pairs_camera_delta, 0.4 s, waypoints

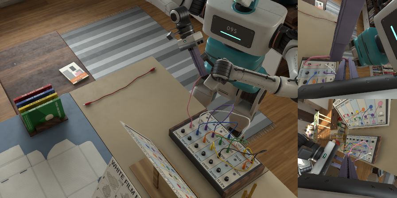R 226 -108 1383, 39 91 13, -39 3 92, 3. L 283 -84 1449, 8 9 99, 62 -78 2, 11. Base. Camera 1325, 0 -67 -75

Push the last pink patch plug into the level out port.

R: position x=+0 y=+0 z=+0 rotation rx=+0.0 ry=+0.4 rz=+0.3 grip=+23 | L: position x=+0 y=+0 z=+0 rotation rx=+0.1 ry=-0.2 rz=+0.0 grip=-11 | base forward=+0 left=+0 turn_left=+0.0
